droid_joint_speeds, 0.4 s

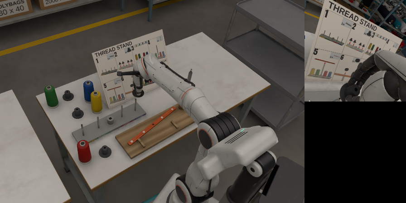R joints 26 -7 113 -34 48 24, 525 -261 921, 0 1 -100, 64 -77 0, 21, tips 21 43 177, 34 85 178, 9 85 178, -15 61 80, -31 60 73. Torso joints 312. Base. Camera -15 523 1890, 34 -58 -74, -81 -58 8

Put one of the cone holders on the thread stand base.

[-0.06, -0.01, 0.15, -0.03, -0.13, 0.17, 0.95, 0.000, 0.000, 0.000, 0.000, 0.000, 0.000, 0.000, 0.000, 0.000, 0.000, 0.000, 0.000, 0.000, 0.000, 0.000, 0.000, 0.000, 0.000, 0.000]
